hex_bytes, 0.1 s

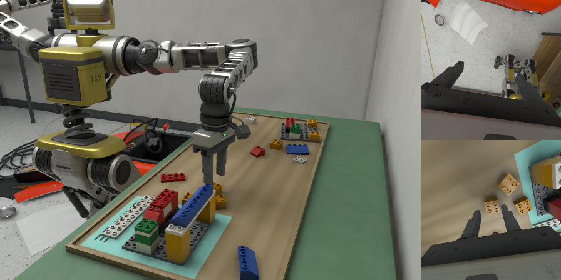R 10 394 766, -1 100 1, -55 0 -83, 44. L -633 199 1604, 0 100 0, 92 0 -38, 110. Base. Camera 1272, 0 37 93, 100 0 0

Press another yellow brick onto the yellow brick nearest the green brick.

7FD80980A7F77FC8029A7800800800800800800000800800800
